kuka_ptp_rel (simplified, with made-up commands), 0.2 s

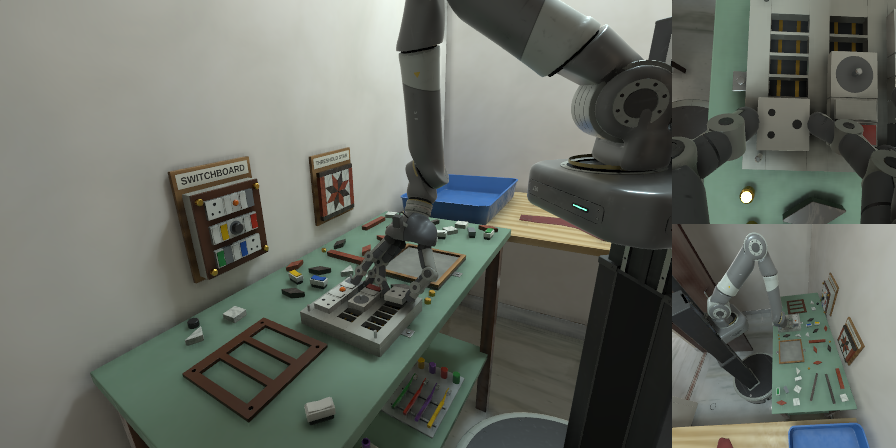R joints 18 45 -19 137 81 53 -101, 419 -85 885, 33 42 -85, 78 -63 -1, 39, tips 0 -33 176, 30 96 176, 0 30 177, -30 98 175. Torso joints 870. Base. Camera 532 603 1291, 2 -94 -33, -100 0 -8

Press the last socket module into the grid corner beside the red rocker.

PTP_REL {A1 -0.03, A2 0.40, A3 0.16, A4 -0.22, A5 0.38, A6 -0.01, A7 -0.19}
GRIP(24.0)
